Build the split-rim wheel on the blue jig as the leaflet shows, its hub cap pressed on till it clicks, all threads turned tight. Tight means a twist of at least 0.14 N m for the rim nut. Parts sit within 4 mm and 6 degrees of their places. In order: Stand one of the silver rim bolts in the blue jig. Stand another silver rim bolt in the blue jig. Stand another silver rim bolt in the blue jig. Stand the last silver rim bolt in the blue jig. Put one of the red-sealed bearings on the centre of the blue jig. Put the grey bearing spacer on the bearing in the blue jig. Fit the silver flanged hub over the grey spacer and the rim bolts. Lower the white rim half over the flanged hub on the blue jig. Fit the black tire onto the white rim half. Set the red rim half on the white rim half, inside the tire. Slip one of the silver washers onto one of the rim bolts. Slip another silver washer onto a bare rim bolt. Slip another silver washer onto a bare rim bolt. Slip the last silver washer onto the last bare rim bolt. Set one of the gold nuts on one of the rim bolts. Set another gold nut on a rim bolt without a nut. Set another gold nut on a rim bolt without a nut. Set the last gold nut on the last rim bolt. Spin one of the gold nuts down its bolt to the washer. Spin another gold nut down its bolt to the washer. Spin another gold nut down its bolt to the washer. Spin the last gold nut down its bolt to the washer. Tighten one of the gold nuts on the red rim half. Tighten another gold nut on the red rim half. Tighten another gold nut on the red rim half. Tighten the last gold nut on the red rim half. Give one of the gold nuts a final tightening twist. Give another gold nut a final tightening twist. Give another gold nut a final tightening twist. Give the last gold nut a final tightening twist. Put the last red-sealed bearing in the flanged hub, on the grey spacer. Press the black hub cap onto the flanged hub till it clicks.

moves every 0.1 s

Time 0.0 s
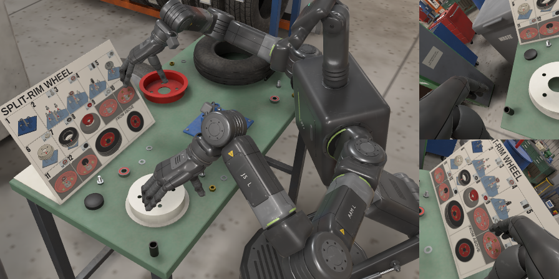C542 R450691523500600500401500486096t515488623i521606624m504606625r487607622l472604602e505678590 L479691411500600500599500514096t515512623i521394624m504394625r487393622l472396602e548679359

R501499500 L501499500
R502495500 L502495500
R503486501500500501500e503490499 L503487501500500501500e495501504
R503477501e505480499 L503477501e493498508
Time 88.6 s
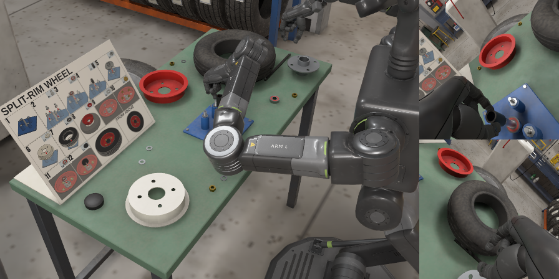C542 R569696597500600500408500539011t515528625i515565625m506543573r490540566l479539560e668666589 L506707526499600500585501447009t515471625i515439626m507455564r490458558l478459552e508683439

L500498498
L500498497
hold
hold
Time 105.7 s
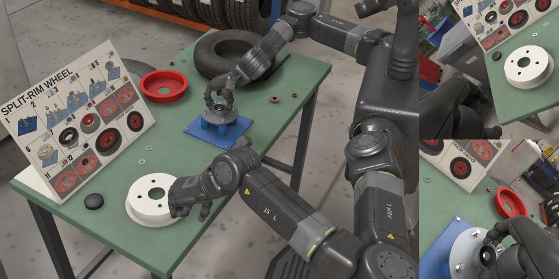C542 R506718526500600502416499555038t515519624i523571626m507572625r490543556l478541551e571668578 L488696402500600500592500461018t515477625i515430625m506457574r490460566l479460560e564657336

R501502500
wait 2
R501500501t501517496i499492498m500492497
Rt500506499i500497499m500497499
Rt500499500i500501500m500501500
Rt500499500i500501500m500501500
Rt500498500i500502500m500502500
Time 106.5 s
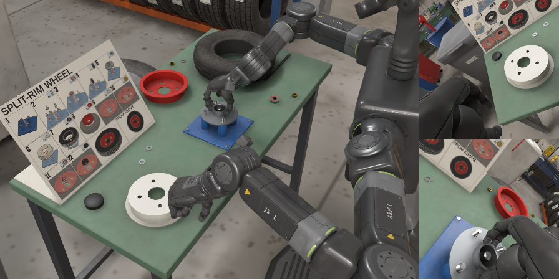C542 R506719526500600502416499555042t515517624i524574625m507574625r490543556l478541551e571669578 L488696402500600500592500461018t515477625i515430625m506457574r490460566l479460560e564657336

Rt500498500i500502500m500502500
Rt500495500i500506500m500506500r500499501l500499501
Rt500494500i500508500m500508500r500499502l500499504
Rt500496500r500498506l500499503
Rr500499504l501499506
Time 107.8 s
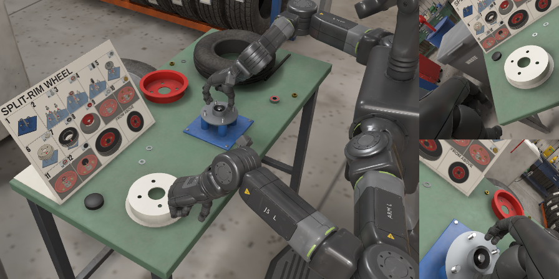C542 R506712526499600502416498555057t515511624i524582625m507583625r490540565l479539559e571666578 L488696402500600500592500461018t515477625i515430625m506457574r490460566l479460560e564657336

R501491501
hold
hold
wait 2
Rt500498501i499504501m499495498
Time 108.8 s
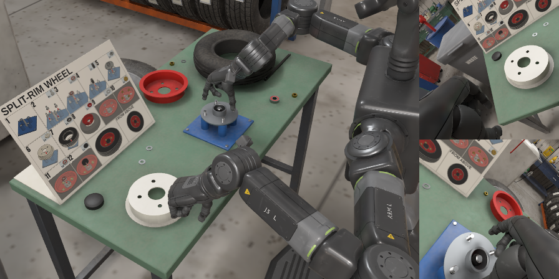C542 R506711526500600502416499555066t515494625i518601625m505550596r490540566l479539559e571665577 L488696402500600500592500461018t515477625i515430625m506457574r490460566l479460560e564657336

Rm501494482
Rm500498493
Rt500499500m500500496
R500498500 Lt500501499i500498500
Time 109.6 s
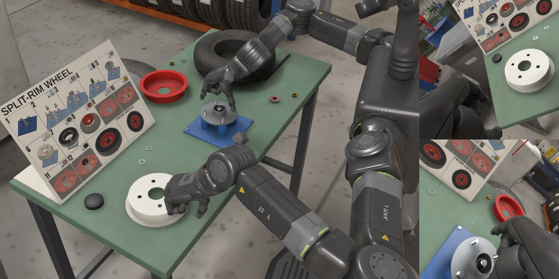C542 R503709521499600500415499553069t515489623i515601625m506544574r490540566l479539559e568664575 L486695404502600503592500462022t515479624i515427625m506457574r490460566l479460560e561659337

R483505472495497502500i500503499 L486512511504499498500t500504500i500496500
R484506472495497503500t500501501i500502500 L486512511504500498500
R484506471495497503500 L486512512505500499500t501505500i500495500
R484506471494497503500t500502501 L487511512505499499500t501503500i500498500
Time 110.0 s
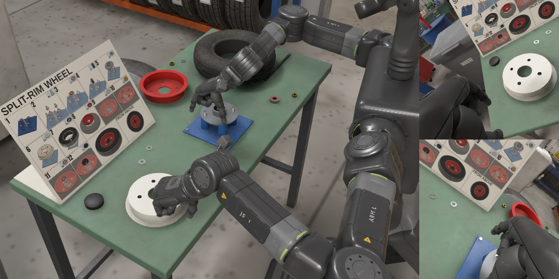C542 R496712508496600493413500549068t515489623i515602625m506544574r490540566l479539559e562667568 L479701409504599509593499462028t515483624i515423625m506457574r490460566l479460560e554663339

R484505472494497503500 L487511512505499499500t500505500i500495500
R484505472495497503500i500499500 L486512512505499499500t500502500i500498500
R484505472495497503500 L486512511504499499500t500506500i500494500
R485506471495496503500t500501500 L487511511504499498500t500502500i500498500
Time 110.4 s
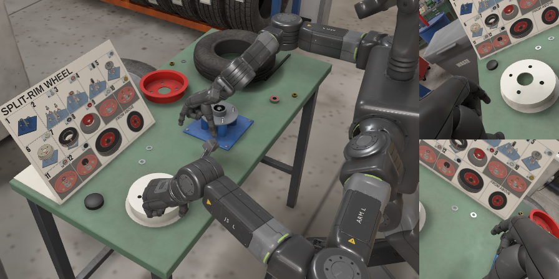C542 R488715496493599485411501545066t515491624i515601625m506544574r490540566l479539559e557670560 L473706414507598516593500464035t515488624i515418625m506457574r490460566l479460560e548667341

R485506472495496503500 L487511511505500498500t500506500i500494500
R484505472495497502500t500502500i500499501 L487512512505500499500t500502500i500498500
R484505472494497502500 L487512511504499499500t500507500i500494500
R484505471494497503500 L487511512504499499500t500502500i500498500
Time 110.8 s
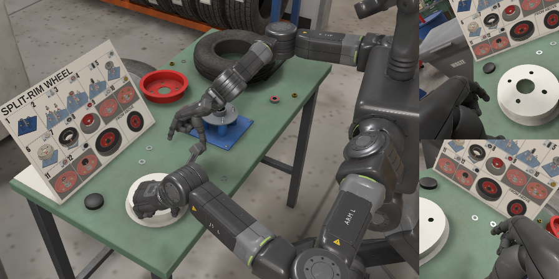C542 R481717483491597477409502541064t515493624i515601625m506544574r490540566l479539559e553673551 L467712419509597523593499464043t515493624i515413625m506457574r490460566l479460560e543671345

R484505472495497503500i500498500 L487511511505499499500t500507500i500494500
R484505471495497503500t500501500 L486512512505499499500t500503500i500498500
R485505473495497503500t500505501i500498501 L487512511505499498500t500506500i500494500
R487505475495497503500t500502500i500499500 L487511511505499498500t500503500i500497500
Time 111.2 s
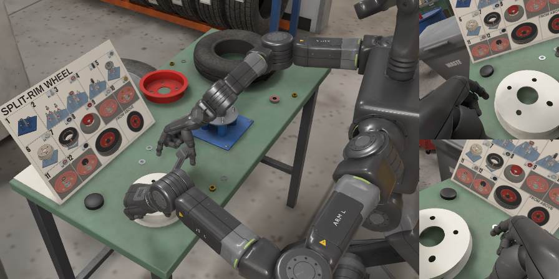C542 R474720471489595470407501536061t515495624i515599625m506544574r490540566l479539559e549676541 L461717423512595530594499465051t515499624i515408625m506457574r490460566l479460560e537676348

R489503480496498503500t499500500 L487511511504499499500t500506500i500494500
R492502484497499502500t500498500e496497485 L488511511504500499500
R496501492t500499500i500501500e497494491 L493506508
Re499496496 L498501503
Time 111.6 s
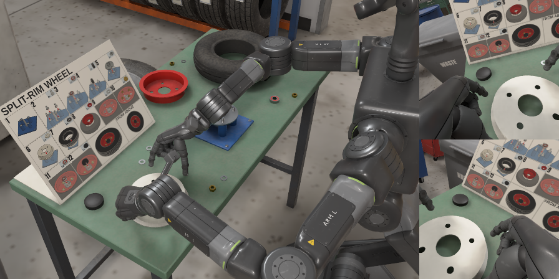C542 R469722464488593465406500534061t515495625i515598625m506544574r490540566l479539559e548676536 L456722428514593535594499465060t515505624i515402625m506457574r490460566l479460560e533681352

R502498501
hold
hold
hold
hold
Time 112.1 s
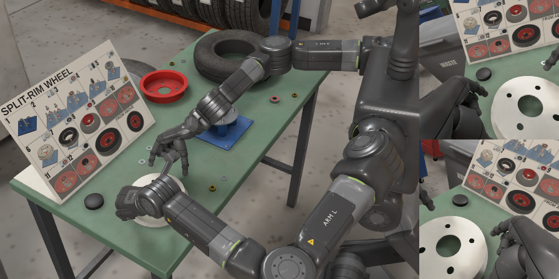C542 R469722464488593465406500534061t515495625i515599626m506544574r490540566l479539559e548676536 L456722428513593535594500465060t515505624i515402625m506457574r490460566l479460560e533680352

L502498502
hold
hold
hold
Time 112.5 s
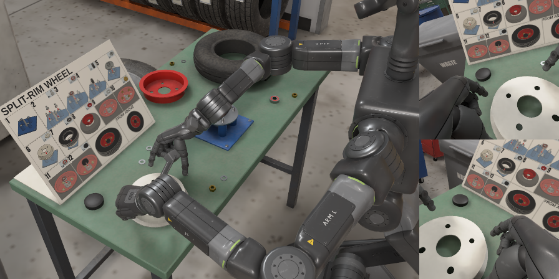C542 R470722464488593465406500534061t515495625i515599626m506544574r490540566l479539559e548676536 L456722428513593535594500465060t515505624i515402625m506457574r490460566l479460560e533680352

R501511500 L501511500
R500524499499499501500 L501523501
R500527498 L502526502
R500522497 L502521504501499501500
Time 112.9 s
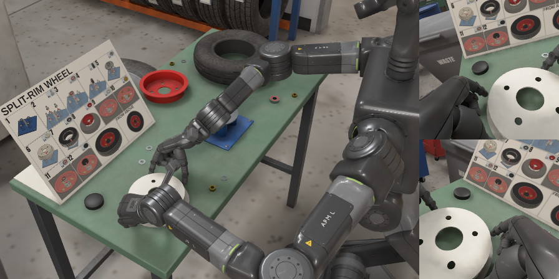C542 R469730463487593465406500533061t515495625i515598626m506544574r490540566l479539559e548680535 L456729428513593535594499465060t515505624i515402625m506457574r490460566l479460560e533683353

R499511494 L504511507
R498504490 L506504511
R497499489 L506499513
R498498489 L505499512e496499503
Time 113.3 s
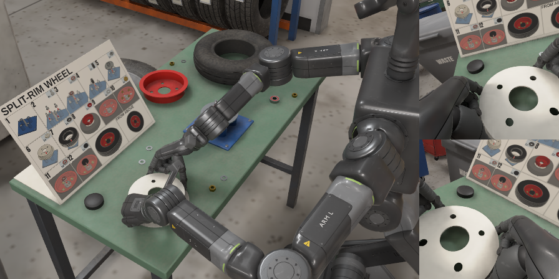C542 R467733460487593465406500534064t511493624i513600625m506543574r490540566l479539559e548682531 L458733432512593535594500467063t512506624i513399624m506457574r490460566l479460560e533684354

R499498490 L504498510
Rt506504501i503497501 Li503504501
Rt509505502 L504499506t507497501i504504501m501500501
Rt510506502i504496501 Lt508496502i505505502
Rt511507502i504495501 Lt509495501m500499501
Rt513508502i505495501m500501502 Lt510495502i505507503
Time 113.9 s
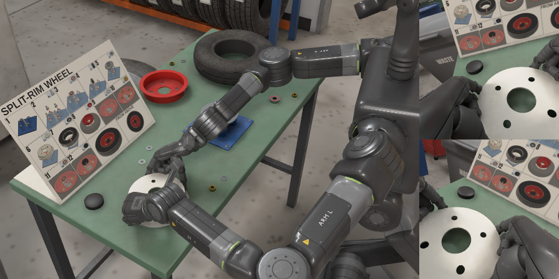C542 R467733460487593465406500534066t509491623i513601624m506543573r490540566l479539559e548682529 L458733432512593535594500467065t510508623i512398624m507457574r490460566l479460560e533683354

R502498494t514508503i505494502 L504498506t511494502i506508503
R502497494t515509503 L504497506t511494502m500500501
R502496493t516510503i505493503 L504496507t511493502i505510503
R501495493t516511502i505492502m500500502 Lt512493502i505511503
Rt516512502i504491502m500500502 L504495507t512492502i505511503
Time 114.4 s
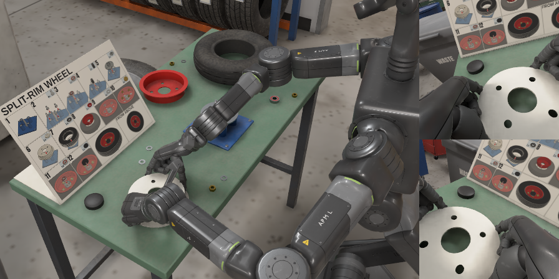C542 R467733460488593466406500534066t511491623i515601625m506544574r490540566l479539559e548681530 L457733432512593535594500467065t512508624i514398625m506456575r490460566l479460560e533683354

R502494493t517512502i504491502 Lt513491502i505512503
R502493493t517514503 L505495508i505512503
Rt517514503i504490503 L505494508t514490502i505513503
R501493493t518515503 Lt514489502
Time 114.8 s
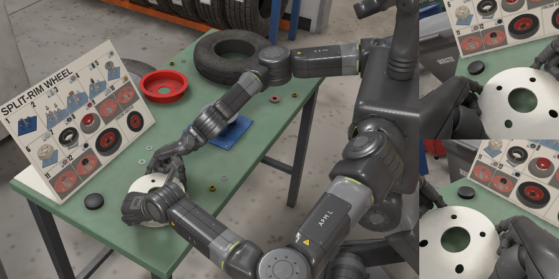C542 R467732460488593466406500534066t512491623i515601625m506544575r490540566l479539559e548681530 L457731432512593535594500467065t512508624i515399625m506456575r490460566l479460560e533683353

R501493493t518516502i504489503 L505495509t515489502i505514503
R501493493t518517502 L505495509t515488502
R501493493t519517502i503488503 L505495509t515487502i504515503
R501493493t519518502 L505495509t515487502
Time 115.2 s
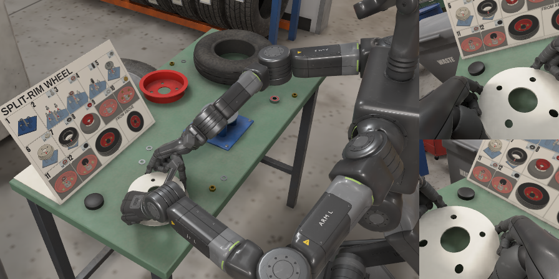C542 R467731460488593466406500534066t513491623i515601625m506544575r490540566l479539559e548681530 L457731432512593535594500467065t513508624i515399625m506456575r490460566l479460560e533683353

R502493493t519519502 Lt516486502
Rt520520502i503487502 L505495509i504516503
R501493492m499500500 Lt516485502
R501493492i503486502 L505495509i504517503
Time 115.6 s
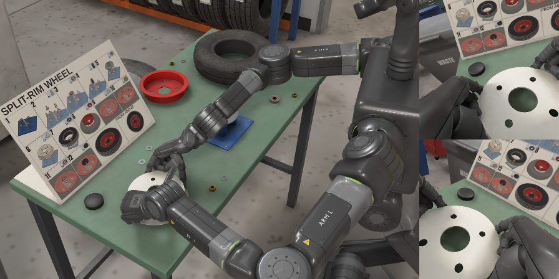C542 R467731460488593466406500533065t514492623i516600625m506544575r490540566l479539559e548680530 L457730432512593535594500467065t513508624i515399625m506456575r490460566l479460560e533683353

Rt520520503 L506495509t516484502
R501494493i503486503 Lt517484502i504518503
R501493493t520521503m500499500 L506495510
Ri502485503m501500500 Lt517484502i504519502
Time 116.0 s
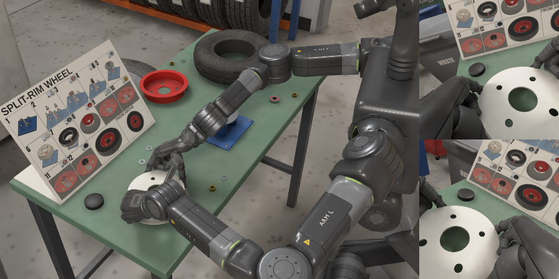C542 R467730460488593466406500533065t514491624i516600625m505543575r490540566l479539559e548680531 L457730432512593535594500467065t514507624i515399625m506456575r490460566l479460560e533682353

R502493492t520522502 L505495510
Lt517483502i504520503
R501493492i502484503 L505495510i504520503
R501494493t520522502 L506495510i504521503
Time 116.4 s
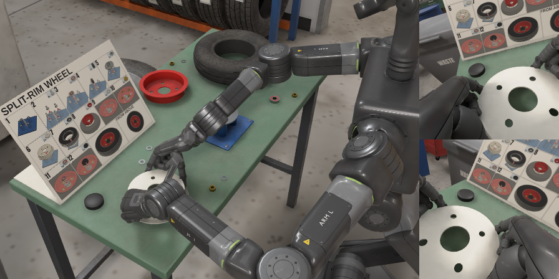C542 R467729460488593466406500533065t514492624i515600625m506544575r490540566l479539559e548680531 L457729432512593534594500466064t514507624i515399624m506456575r490460566l479460560e533682353

R501493493i502483503 L506495510t518482502m500500499
Rt520523502 L506495510
R502494492 L505495510i504522504
R502494492 L505495510t517482503i504523504
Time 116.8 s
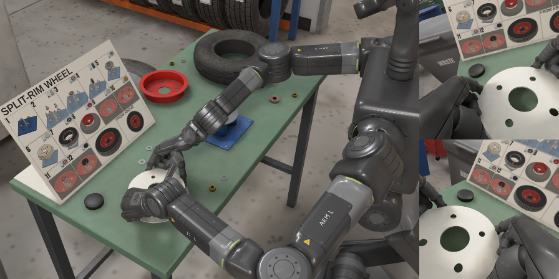C542 R467729461488593466406500533065t514492624i515600625m506544575r490540566l479539559e548679531 L458728432512593534594500466065t514508624i515399625m506456574r490460566l479460560e533682353

R501493493i502483502 L506495511
R501493493 Li504523503m500500501
R504491497i502483502 L508493515t511488503i503515503
R509487504i502483503 L512489523t504490502i501510502m500500499r500500499l500500499
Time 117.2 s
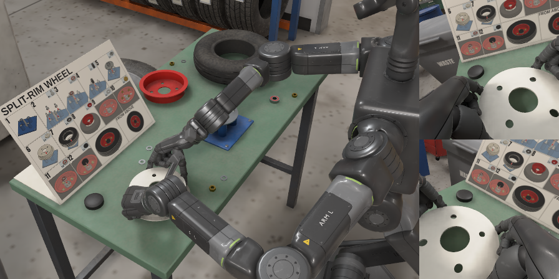C542 R468728462488593466406500533065t514491624i514599625m506544575r490540566l479539559e548679533 L458727434512593535594500467065t513509624i515400625m506456575r490460566l479460560e533682353

R513483514498502501500 L517485532501501500500t502486502i501513502m500500497r500500497l500500497
R517482523t520523502 L522484539t504482503i502518503
R519482528499502500500i503482503 L524484543501502500500i503517503m500500497r500500497l501500497
R520483530t518523502 L524485544t509487503i504515503m500500497r500500497
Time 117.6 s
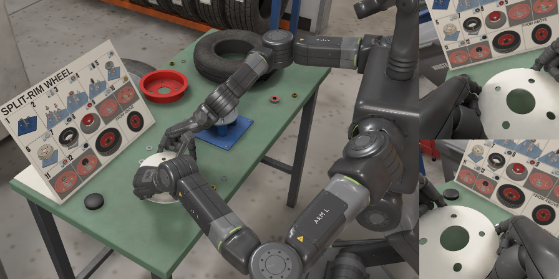C542 R474723472486593466406499534065t516491624i514599625m506544575r490540566l479539559e551676546 L464722445513593534594500466064t507506623i511399624m506456571r490460563l479460557e529683357

R520482530 L524485543t510489503i504514503m500500497l501499498
R520483529498501499500 L525485543t510490503i504513503m500500497r500500497l500500498
R520482529 L525485543501502500500t511491503i504512503m500500497l500500498
R520482529498501500500t517522502 L525485543i504511503m500500497r500499497l500500498e482504524
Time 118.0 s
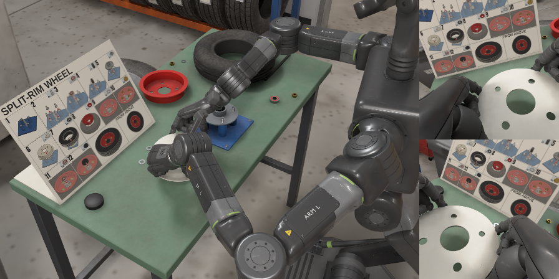C542 R483718487487593466406500535065t516491624i514599625m506544575r490540566l479539559e558673561 L472717460513593534594499465064t507507623i511399624m506456567r490460560l479460554e523686364

R519482530t516522502 L525485543t511491503m500500497l500499498
R520483530499501500500 L525484543501502501500t511490503i504512503r500499498
R520483530499502500500i504482502 L525485543t511489503i504513503m500499498r500499498l500499499
R520483529 L525485542i504514503l500499499
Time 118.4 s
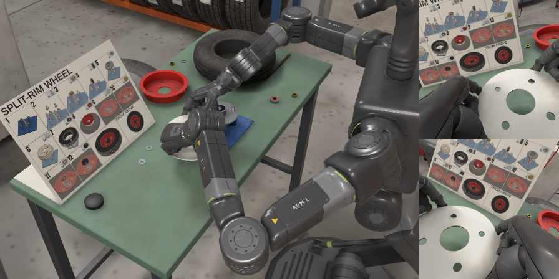C542 R492712504486593466407499537065t516491624i515599625m506544575r490540566l479539559e568671574 L481712476514593534593500464065t507507623i511399624m506456564r490458557l478459552e516687375

R519482529t515522503 L525485542501502501500t512489503m500499499r500499499
R519482530 L525485542r500499499
R520482530499501500500 L525485543t508489503i504512503
R520483530t514522503 L526485543501502500500e485496542
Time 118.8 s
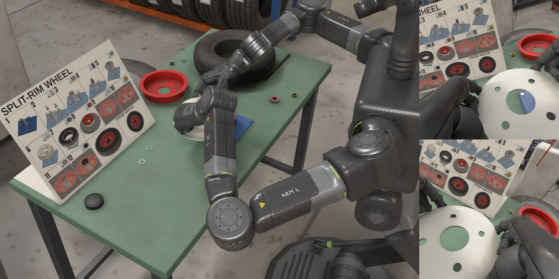C542 R500707518486593466408500538065t516491624i515599625m506544575r490540566l479539559e580668585 L489706491514593534593500463065t506507623i511399624m506455563r490457556l478458551e510688389

R519483529i503482503 L525485542t508490503i504511503e487494542
R519483529 L525485542e489494544
R519485529499501500500t514523503 L525488541t510491503
R519491528i503481503 L525493540500502501500t509489503i504513503
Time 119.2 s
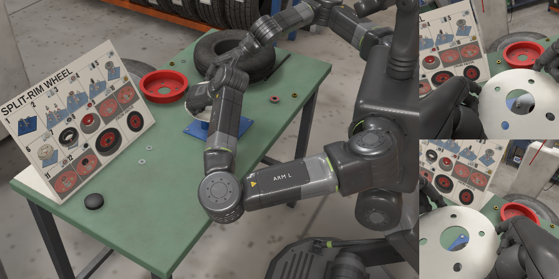C542 R508703533486593466408500539065t515492624i515599625m506544575r490540566l479539559e595666593 L497702507515593534593499462065t505507623i511398624m506455563r490457556l478458551e506686405

R515502521t504511503i501490502m500500499 L521504533
R508516510t501511502m500500497r500500498l500500498 L515518521501502500500
R502519499499500500500t501515503i501486503r500500497 L509521510
R500510494t506520504i503481503m500500497r500500497l501500497 L505511504t508490503
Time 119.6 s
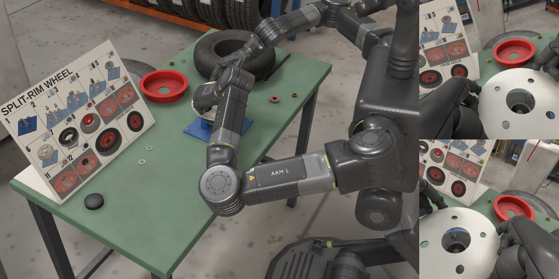C542 R511709539486593465408501540065t509492624i512599625m506544572r490540563l479539558e603669596 L500709513515593534592499462065t507506623i511398624m506455563r490457556l478458551e506690412

Rm500500497r500500497 Lt507491502i505512503
Rt510520504m500500497r500500497l501501497
Rt510522504i504480503m500500497r500500497
R499498494m500500497r500500497l500500498 L504498503t506492503i504509503r499500501
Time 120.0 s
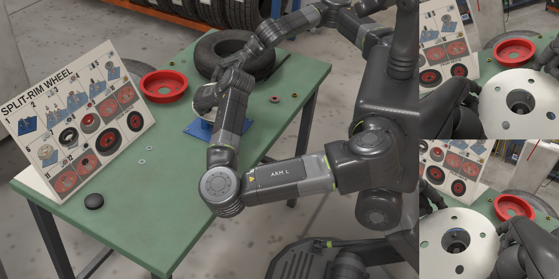C542 R511710539485593465408501540064t510492624i512598625m506544568r491540560l479540554e603669596 L500709513515593534592500462065t507507623i511399624m506455563r490457556l478458551e506690412

R498503494499499499500m500500497r500501497l500500498 L503503503500501499500t506494503i504508503m500501501l501501501
R498508494499499498500m500500497l500500498 L503509503500501498500i505507503m500501503r500500502l501501502
R498511494499499497500 L503512503500501497500t507490503i505512504
R498511494499499497500t511521503m500501498r499501499l500501499 L503513503500501496500t507482503i505520504
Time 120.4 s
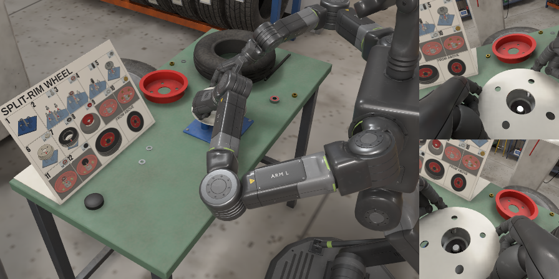C542 R511715540489593464408504540064t510492624i512598625m506544565r491541557l479540552e602671596 L500714513518593533592496462066t506508623i511397624m506456566r490458558l479459553e507692412

R498511493499498497500 L503513503500501496500t507474503i505530504m500500499
R498509494499498497500 L504511503499501497500t506467502i505536502r500500499l500499499e501502503
R498504494t511520503i503482502m500500499r500501499l500501499 L505506504500501498500t507472503i505529503m500499498r500500498
Rt513519503i503484502 Lt509480503i505522503m500499498l500499498
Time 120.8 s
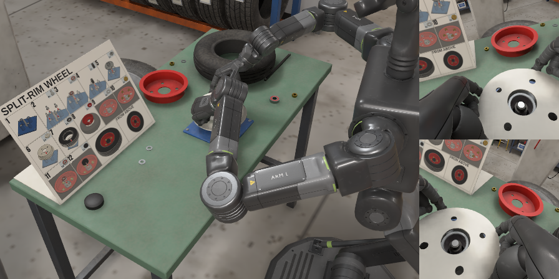C542 R511719540493593464408508538064t509492623i511598625m506545563r490542556l478541551e601672595 L500719513521592532592492463059t504503624i511402625m506455564r490458557l478458552e508694412

Rt513518503i502485502r500502499 Lt510484503i505517503r500499499
Rt514516503i503487502 L505496503t510488503i504515503
Rt513514503i502489502 Lt510490503i504514503
R498498492498500500500t512512503i503492502 L504497503500501500500t510491503i504512503
R498500492497501500500t511510503i503493502 L503499503499502500500
